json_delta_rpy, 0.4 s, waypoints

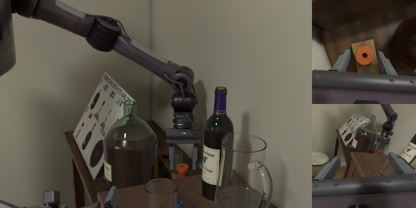R 364 -184 207, 7 100 -7, 91 -3 41, 110. L 578 258 73, 0 -34 -94, -100 -2 0, 61. Base. Camera 538 -971 697, -4 95 -32, 100 4 0

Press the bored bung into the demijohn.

{"right": {"position": {"x": 0.1, "y": -0.1, "z": -0.1}, "rotation": {"roll": 0.0, "pitch": -0.1, "yaw": 0.0}}, "left": {"position": {"x": -0.6, "y": -0.9, "z": -0.3}, "grip": 0.02}, "base": {"forward": -0.1, "left": 0.0, "turn_left": 0.0}}
